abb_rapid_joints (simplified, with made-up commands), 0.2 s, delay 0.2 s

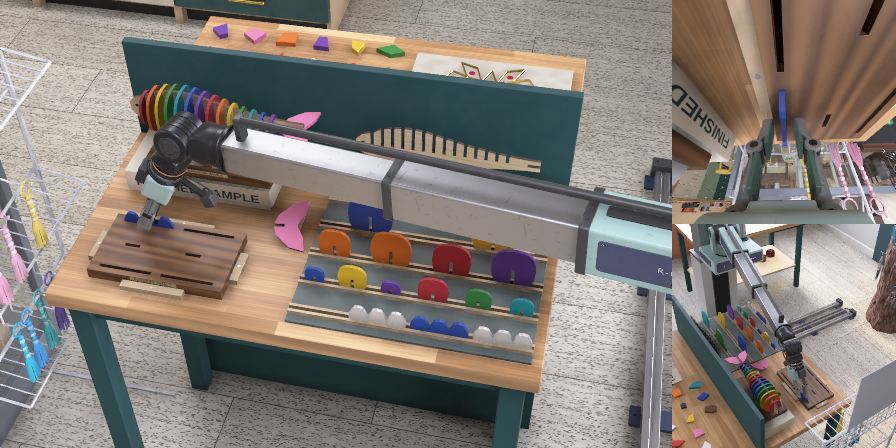R joints 11 86 289 278 5 -62 -12, 1150 -192 40, 41 0 -91, 1 100 0, 26. Torso joints 654. Base. Camera 416 1062 1384, 20 -68 -70, -97 -25 -4
MoveAbsJ [10.8,86.1,288.7,277.6,4.9,-62.2,-11.8], v10, fine, tool0;
g_MoveTo 26.0;
Set_torso [654.0];
Set_base [0.0,0.0,0.0];

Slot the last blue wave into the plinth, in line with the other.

MoveAbsJ [10.4,88.6,272.9,262.0,3.8,-67.3,-10.9], v400, fine, tool0;
Set_base [0.0,0.2,0.0];
